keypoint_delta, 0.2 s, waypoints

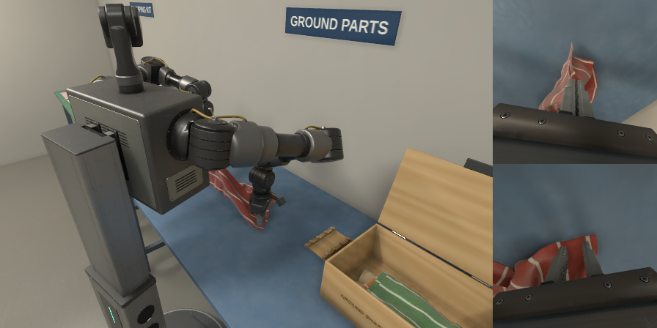R 49 787 921, 0 100 1, -37 1 -93, 25. L -166 629 1195, 12 99 -10, 62 0 79, 2. Base. Camera 803, -1 49 87, 100 1 0

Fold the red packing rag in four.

R494503481501500502500499493 L501500500496500496502500503 B500500500
